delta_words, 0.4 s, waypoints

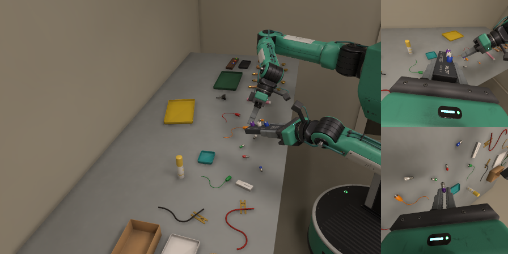R 194 716 1097, -43 81 -41, -19 -52 -83, 9. L 221 621 896, -62 37 69, 74 0 67, 43. Camera 832, -4 55 83, 100 7 0

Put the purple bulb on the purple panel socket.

R left 15 up 55 near 52 tipnear 6 ccw 11 tipleft 25 close 9 L right 0 tipaway 0 close 10
